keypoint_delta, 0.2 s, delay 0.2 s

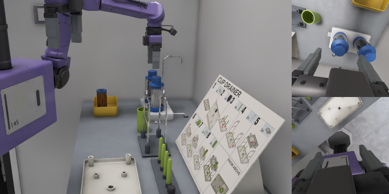R -207 122 813, 0 100 0, -33 0 -94, 94. L 37 286 1306, 0 100 0, -17 0 99, 94. Base. Camera 1296, 1 32 95, 100 -2 0

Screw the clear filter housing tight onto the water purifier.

R500500500499500499499500499 L448470486448500477551502524 B500500500
